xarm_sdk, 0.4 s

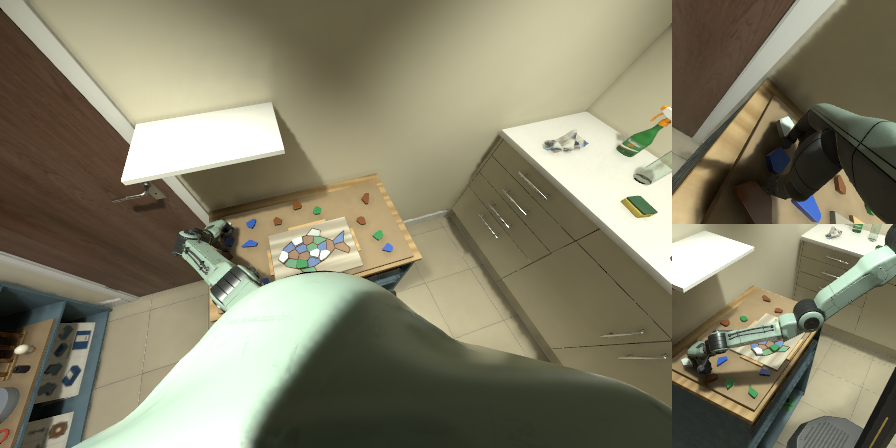R 639 390 42, 1 -21 -98, 100 2 0, 33, tips 19 20 149, 20 92 150, 8 52 90, -14 49 79. Base. Camera 98 -11 936, 52 -9 -85, -17 -99 0
arm.set_servo_cartesian([639.0, 390.3, 41.6, 179.8, 12.0, 91.0])
arm.set_gripper_position(244)
arm.move_thumb(19.4, 20.0, 148.7)
arm.move_index(19.6, 92.0, 150.1)
arm.move_middle(8.1, 52.4, 89.6)
arm.move_ring(-13.5, 48.9, 79.1)
base.move(0.0, 0.0, 0.0)

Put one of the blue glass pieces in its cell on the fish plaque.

arm.set_servo_cartesian([639.4, 390.0, 39.8, 179.9, 12.0, 90.9])
arm.set_gripper_position(214)
arm.move_thumb(19.4, 24.0, 148.7)
arm.move_index(19.6, 88.0, 150.1)
arm.move_middle(8.1, 52.4, 89.7)
arm.move_ring(-13.5, 48.9, 78.8)
